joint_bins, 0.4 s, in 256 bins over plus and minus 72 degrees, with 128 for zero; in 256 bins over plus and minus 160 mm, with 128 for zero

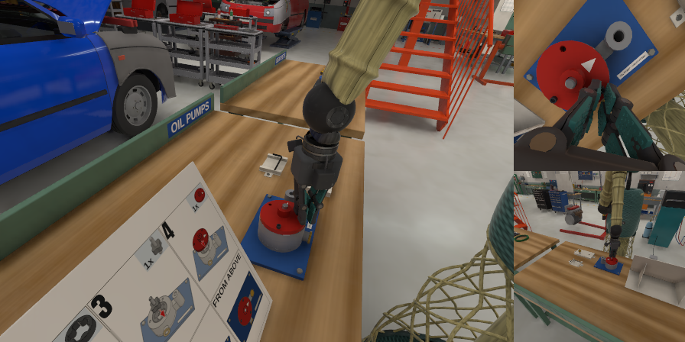R joints 145 -13 16 125 5 -19 86, 564 -36 91, 0 0 -100, -94 -34 0, 9. Torso joints 674. Base. Camera 633 423 477, 8 -83 -55, -99 -14 8

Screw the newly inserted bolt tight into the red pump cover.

127 133 130 129 109 128 112 36 128 128 128 128
